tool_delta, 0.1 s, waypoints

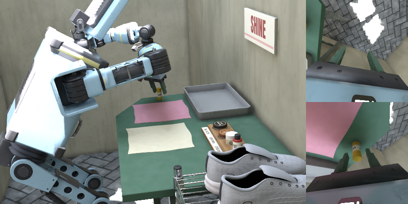R -18 647 2024, 21 94 27, -78 0 62, 52. L -62 592 2238, 0 100 -1, -30 1 95, 66. Base. Camera 694, -3 33 94, 100 8 0

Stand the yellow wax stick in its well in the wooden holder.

R500500500 L500500500500500499500 B500500500
